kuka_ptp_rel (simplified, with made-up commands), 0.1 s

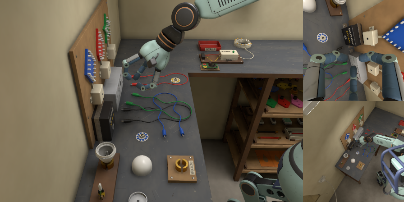R joints -31 8 100 14 27 19, 487 335 1027, 41 46 -79, 91 -12 41, 29, tips 0 -23 133, 20 11 133, -20 11 133. Torso joints 160. Base. Camera 11 797 1452, 52 -60 -60, -76 -65 0

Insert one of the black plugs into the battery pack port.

PTP_REL {A1 0.33, A2 0.58, A3 -0.16, A4 1.95, A5 -0.82, A6 0.73}
GRIP(29.0)
